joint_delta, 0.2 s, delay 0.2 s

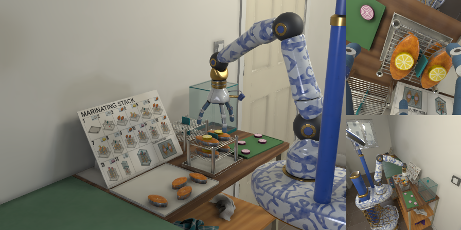R joints -17 11 -21 113 5 57 -88, 443 -12 167, -1 0 -100, 14 99 0, 142, tips 0 -80 147, 70 40 147, -69 40 147. Torso joints 501. Base. Camera -463 1278 704, 63 -71 -30, -75 -66 -1

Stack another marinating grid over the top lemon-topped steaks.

R559630514322539553422471t500515500i484491500m516491500 B500500500
